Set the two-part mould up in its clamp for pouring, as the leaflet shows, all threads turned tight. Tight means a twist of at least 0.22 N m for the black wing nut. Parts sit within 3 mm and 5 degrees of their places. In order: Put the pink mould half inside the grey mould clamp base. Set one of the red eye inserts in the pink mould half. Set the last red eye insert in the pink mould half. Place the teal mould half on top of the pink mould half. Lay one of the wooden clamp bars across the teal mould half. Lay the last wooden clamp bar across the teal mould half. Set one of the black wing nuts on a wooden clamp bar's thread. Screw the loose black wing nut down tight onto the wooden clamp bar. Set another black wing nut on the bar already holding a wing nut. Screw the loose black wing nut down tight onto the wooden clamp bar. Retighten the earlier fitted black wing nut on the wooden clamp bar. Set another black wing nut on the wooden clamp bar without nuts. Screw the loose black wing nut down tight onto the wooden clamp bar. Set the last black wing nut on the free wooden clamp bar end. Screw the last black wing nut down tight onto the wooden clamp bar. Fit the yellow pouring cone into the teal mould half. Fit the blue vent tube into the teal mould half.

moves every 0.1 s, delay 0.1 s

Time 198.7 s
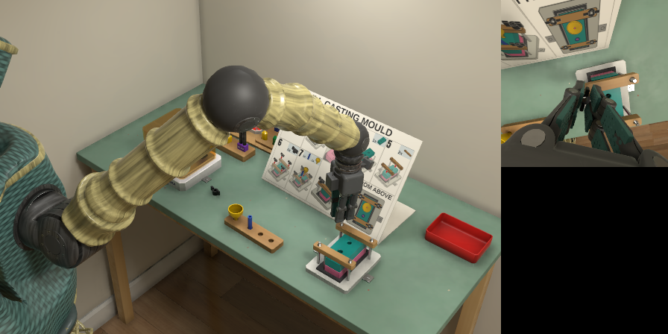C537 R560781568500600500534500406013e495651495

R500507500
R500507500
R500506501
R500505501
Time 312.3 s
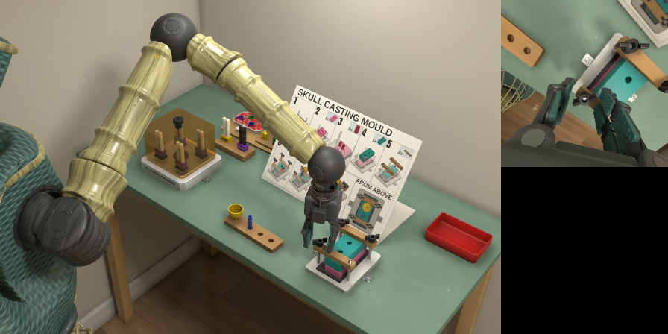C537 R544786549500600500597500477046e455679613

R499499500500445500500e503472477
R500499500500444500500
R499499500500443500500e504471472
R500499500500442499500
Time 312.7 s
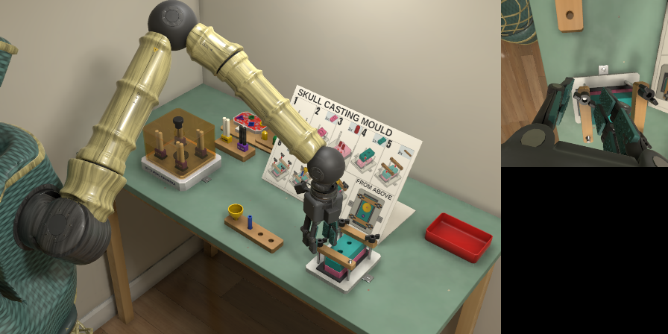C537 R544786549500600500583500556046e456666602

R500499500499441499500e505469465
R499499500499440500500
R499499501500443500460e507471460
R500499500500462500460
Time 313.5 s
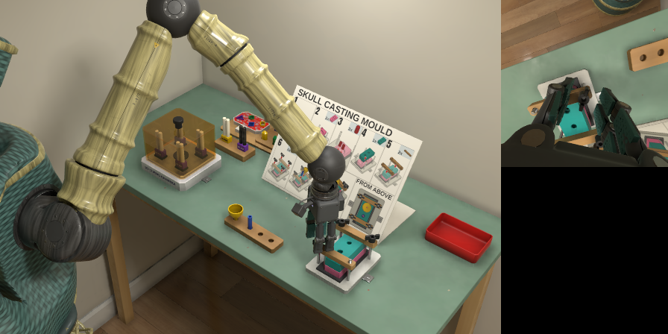C537 R544786549500600500476500597045e460648580

R500500499500500500470
R499500501
R499500500500503500500
R499500501500520500500
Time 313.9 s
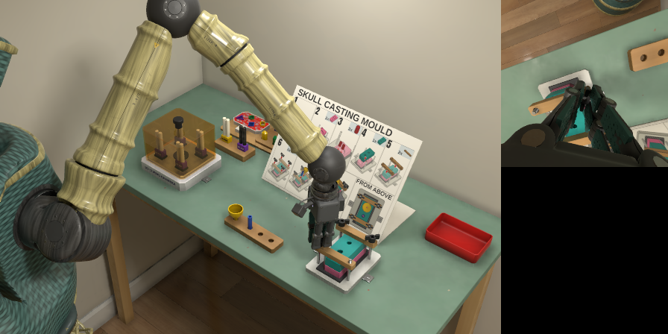C537 R544786549500600500476500597013e460648580

R499500501500540500500e493521533
R499500501500551500500
R499500500500554500500e493531539
R499500500500555500500
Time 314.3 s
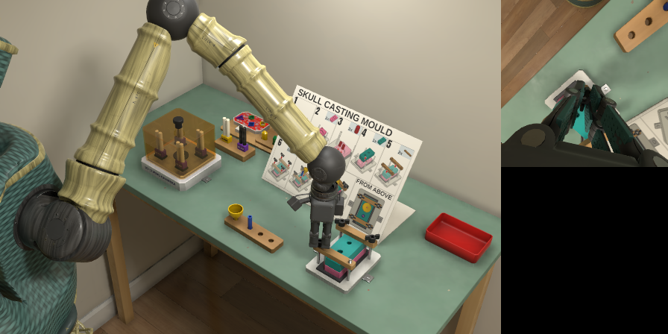C537 R544786549500600500524500597013e458655590

R499500501500554501500e495532534
R499500501500554501500
R499501501500554501500e496531528
R499501501500554500500
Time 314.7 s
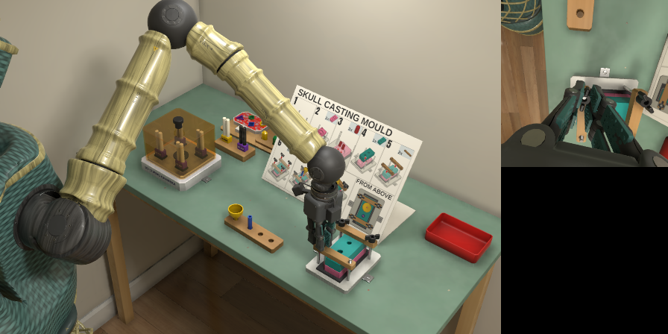C537 R544786549500600500586500551013e456667604

R499501501500551501500e497529523
R499501501500534501500
R499501501500514500500
hold
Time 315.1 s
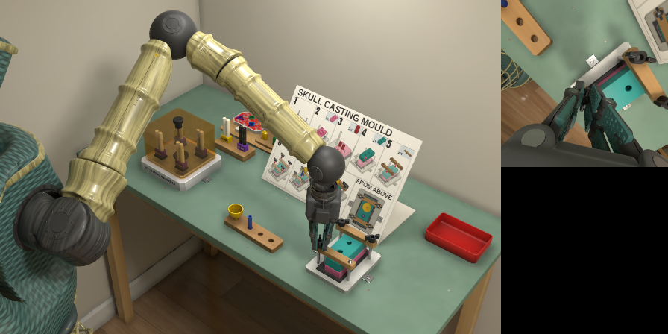C537 R544786549500600500599500485013e455678612

hold
R499500500500500500517
hold
hold
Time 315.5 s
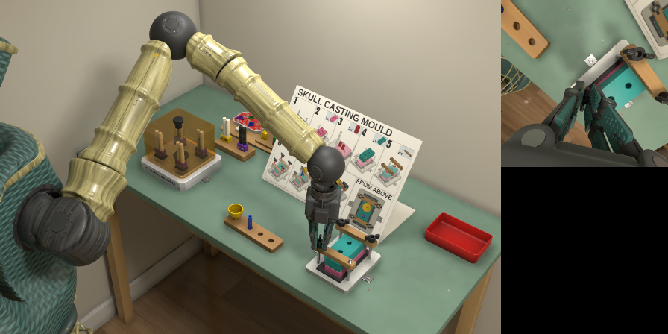C537 R544786549500600500598500482013e454678613

hold
R500500500
hold
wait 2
R499494500
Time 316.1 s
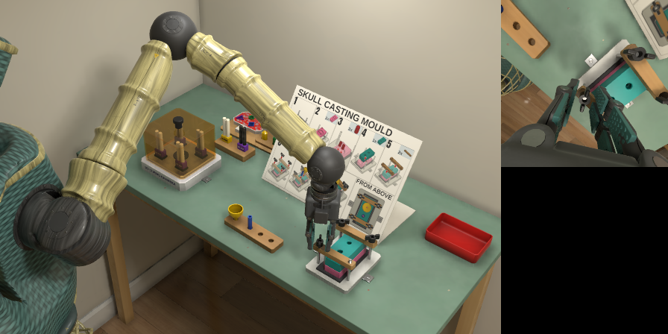C537 R544786549500600500598500482030e455678613

R499489501
R500484503500498500500
R501481506500494500500
R503474513500489500500e487490499
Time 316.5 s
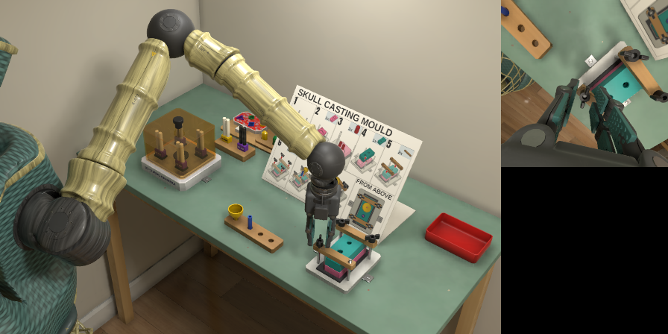C537 R544782549500600500599500483030e453676612

R504467521500484500500e482487499
R505462530500478500500e479483497
R506461536500473500500e479482495
R508462540500470500500
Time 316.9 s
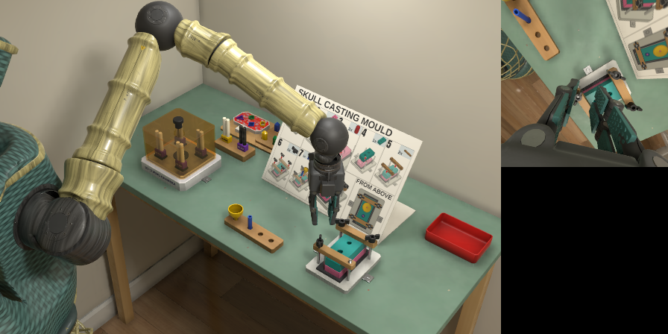C537 R546769558500600500600500507030e446671611

R509464543500469500500
R508466545500468500500e486485492
R508468546500468500504e489488493
R509469547500468500500e493488492
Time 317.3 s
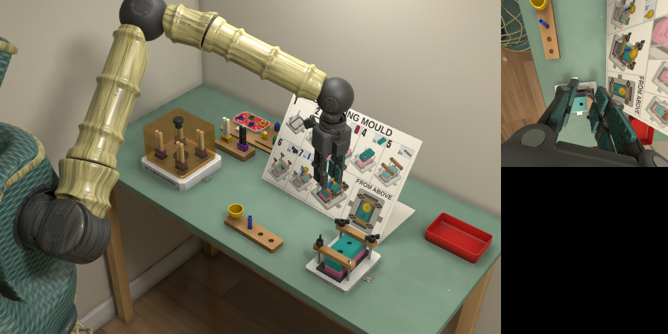C537 R550754576500600500586500550030e438663608

R510469547501467500500e497487490
R509469546501467500500e499488490
R509468545500468500500e502489489
R509468546500468500500e505491489
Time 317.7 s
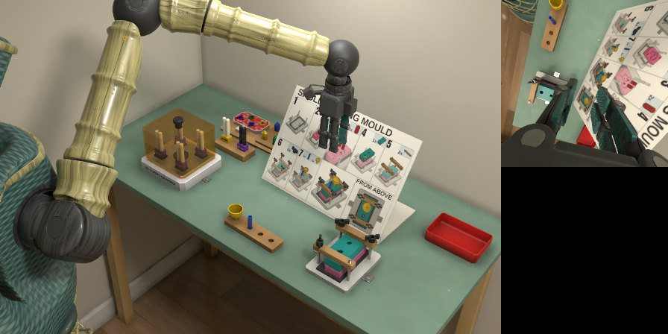C537 R554741596500600500552501585034e436659605

R509469547501467500500e508492489
R509469546501467500500e511493489
R509470546501468500500e514495490
R509471546501468500500e517499491
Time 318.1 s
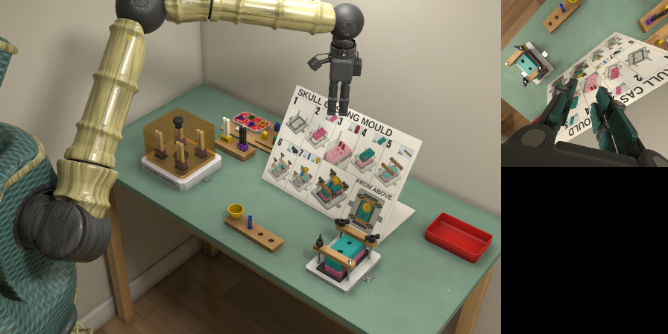C537 R558727616500600499506501600034e440655600

R509474545501468500500e520501492
R508481541501471500500e520504494
R508487535501475499500e519506497
R507494534501477500500e520510499
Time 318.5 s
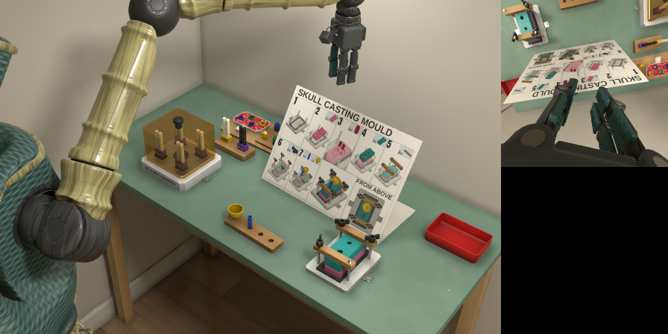C537 R562716635500600499461501592034e448656597

R507499535501476500500
R507506536501477500500
R507512534501480500500
R505515526501487500500
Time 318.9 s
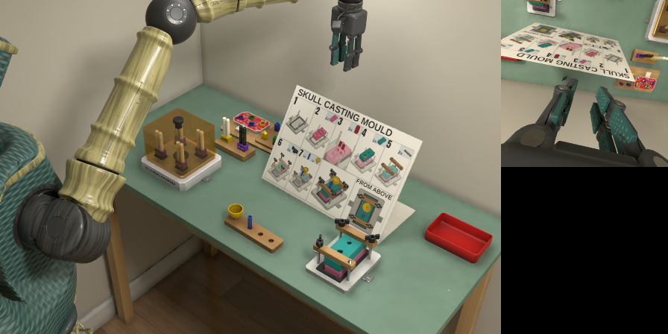C537 R566715650500600499431500573034e457661598

R503514516
R501509508
R500505504
hold
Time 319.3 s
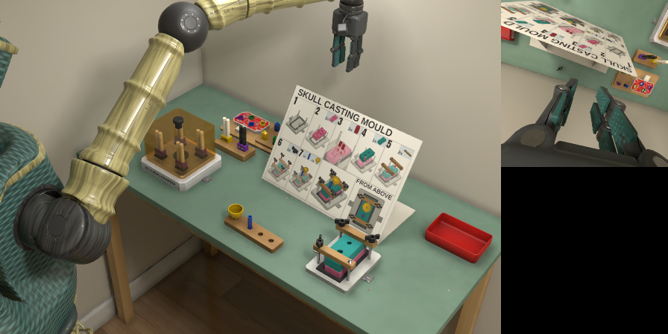C537 R568721658500600500423500564034e462667600

hold
hold
R499499500
hold
hold
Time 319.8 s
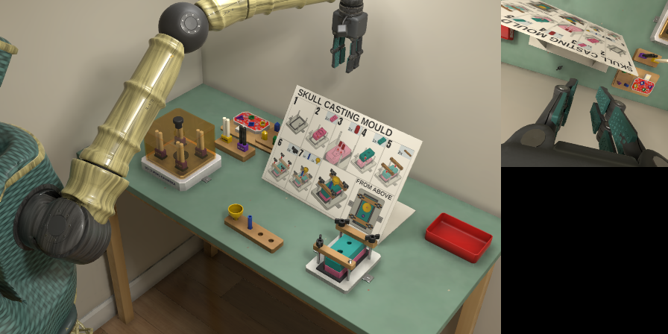C537 R568721658500600500423500564034e462667600

R499500500
R499500500
Re498499504
Re498496504
Re498493503
Re499492503
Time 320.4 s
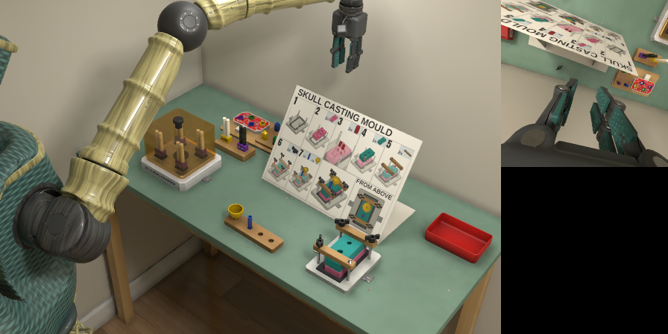C537 R568721659500600500423499564034e462666601

Re498490503
R500501500e498488503
Re498487503
Re498486504
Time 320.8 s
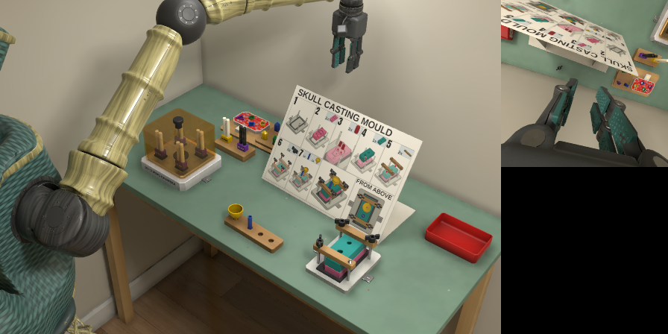C537 R568722658500600500423500564034e461662602

Re498486504
Re498485504
Re499484504
Re499484504
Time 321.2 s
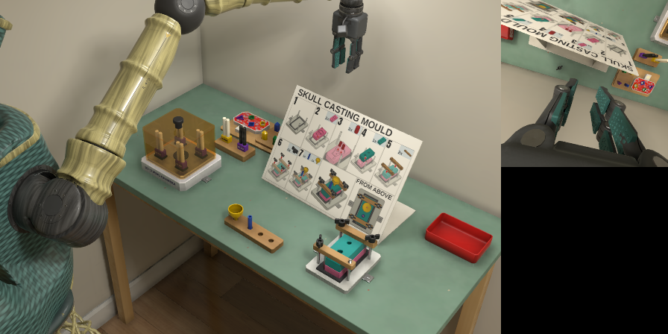C537 R568722658500600500423500564034e460656604

Re499484504
Re499484504
Re500484504
Re500485504
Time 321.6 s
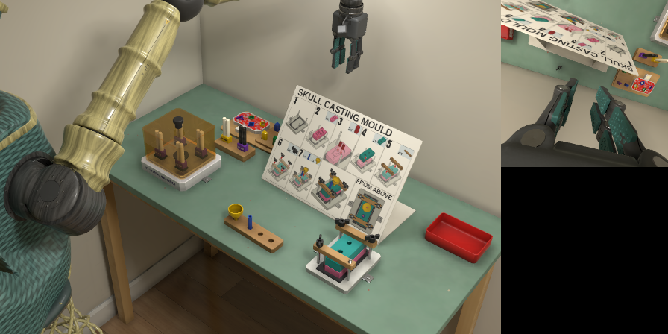C537 R568722659500600500423500564034e460649605

Re500486504
Re500486504
Re501486504
Re501486504
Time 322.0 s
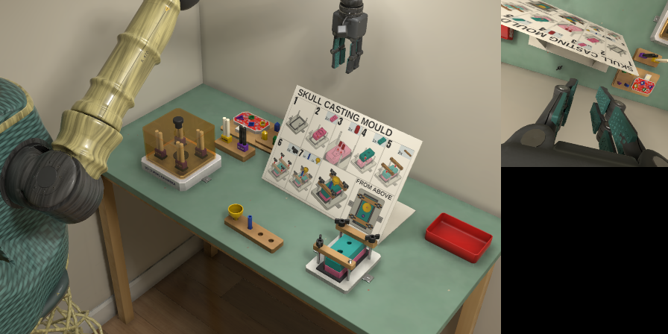C537 R568722658500600500423500564034e460643607

R499499501e501486504
Re501486504
Re501486504
Re501487504
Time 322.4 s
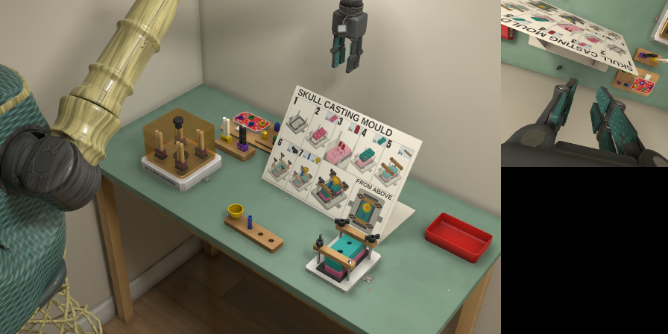C537 R568722659500600500423500564034e461637609

Re501487504
Re502487504
R500499500e502489503
Re501492502
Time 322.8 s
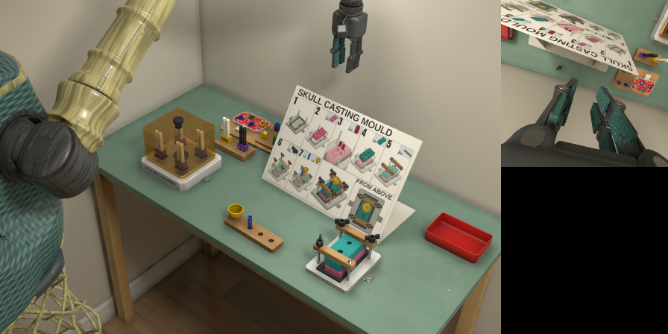C537 R568722659500600500423500564034e462632610

Re501494502
hold
R499498500e500496501
Re500496500
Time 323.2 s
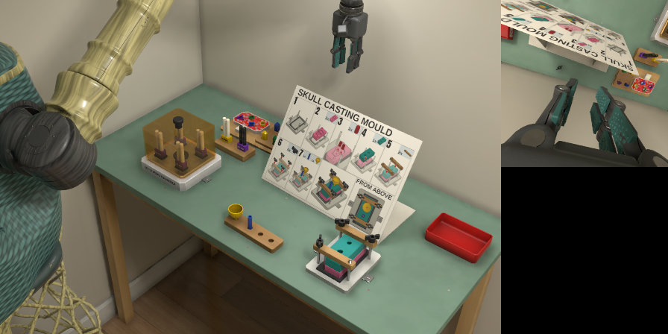C537 R568722659500600500423500564034e462629611

hold
hold
hold
hold
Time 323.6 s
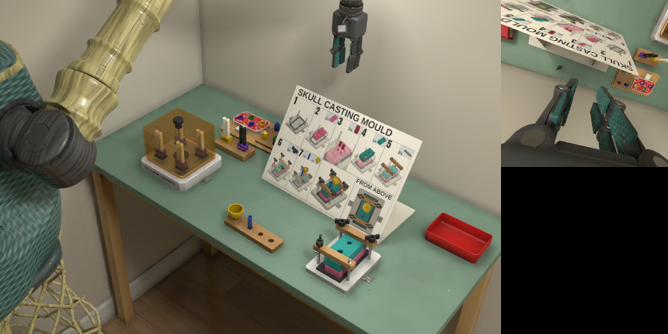C537 R568722659500600500423500564034e462628611

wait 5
R499499499
R498499497 B502500500
R497499496 B505500500
R497500495 B507500500
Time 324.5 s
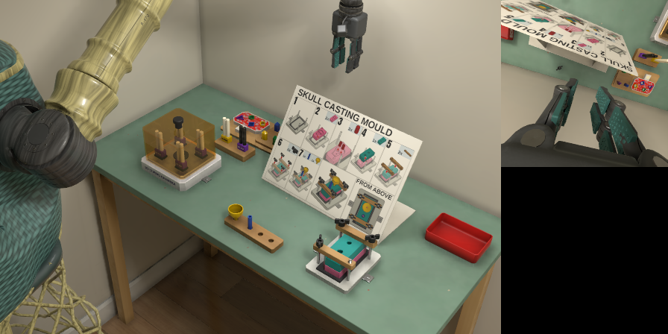C537 R567721658500600500423500564034e462627612

R496500493 B508500500
R495500490 B510500500
R493499489 B512500500
R492500488 B514500499
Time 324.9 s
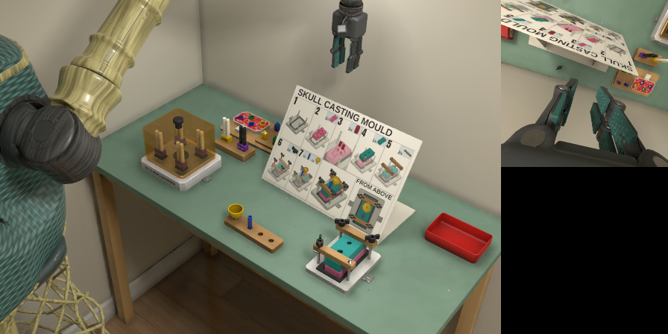C537 R567721658500600500423500564034e462625614

R493499488 B515500499
R494499485 B515500499
R492500485 B516500500
R491499485 B516500500
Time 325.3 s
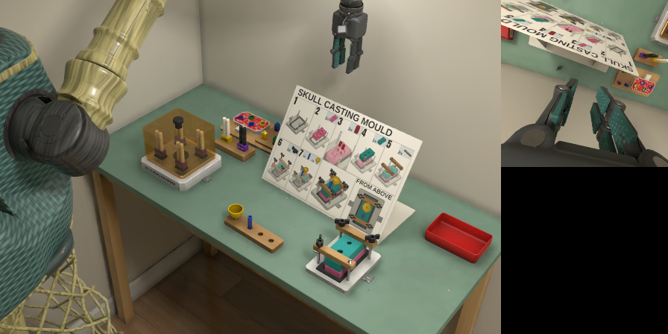C537 R567722658500600500423500564034e462620618

R492499487e490493500 B516500500
R493500486e491494500 B516500500
R493499487e493492498 B515500499
R493499488 B513500499
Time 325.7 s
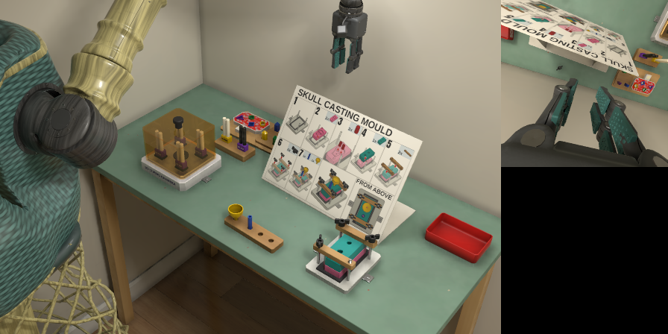C537 R567722658500600500423500564034e462617623

R494499488 B512500500
R494499490 B511500500
R495499493 B509500500
R496500494 B507500500
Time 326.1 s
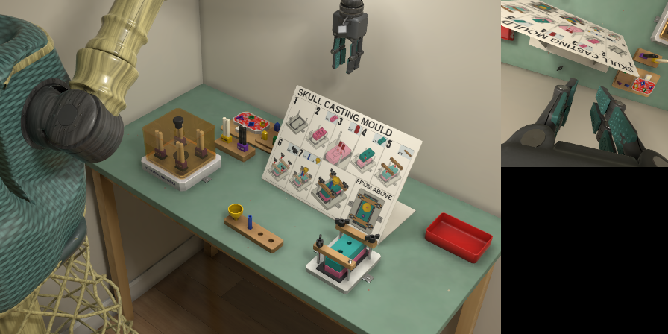C537 R568721658500600500423500564034e462613626

R497499495 B504500500
B502500500
R499499499
R499500501
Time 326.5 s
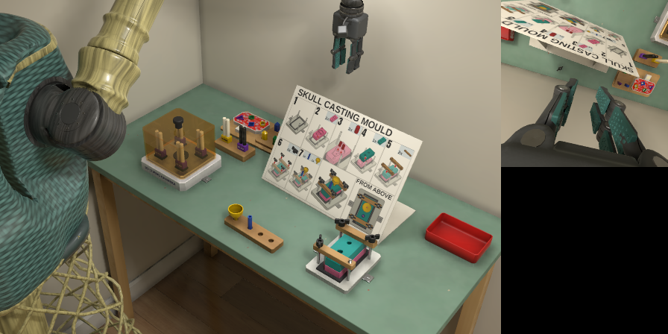C537 R567721657500600500423500564034e462612627

hold
hold
hold
hold
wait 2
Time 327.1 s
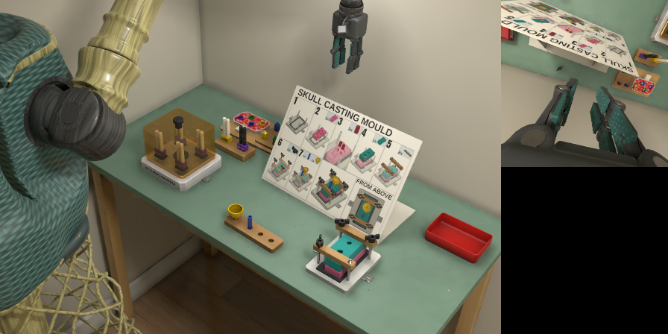C537 R567721658500600500423500564034e462612627

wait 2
R504500498500504500500
R509501496500510500500
R515502493500515500500
R519502492500517500500
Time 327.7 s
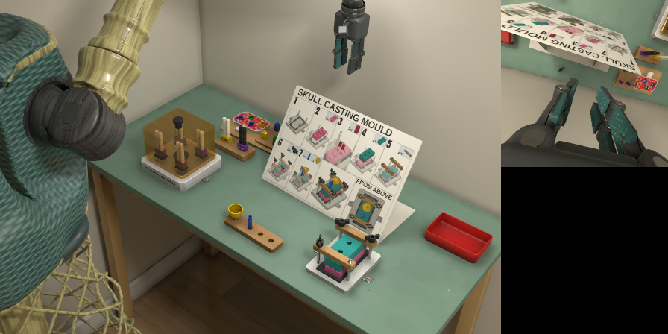C537 R569722657500600500428500570034e464613628

R520502491500519500500
R520503491500520500500e512514504
R520502491500520500500e512515504
R520503491500519500500e513514503
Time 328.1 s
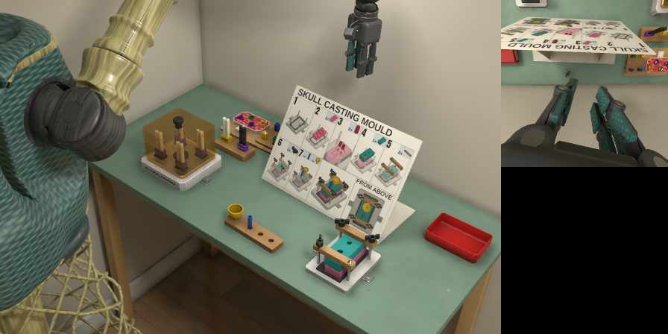C537 R578723653500600500450500587034e469618629

R520502491500519500500e513512501
R520502491500519500500e514513501
R519503491500519500500e513514501
R517505492500519499500
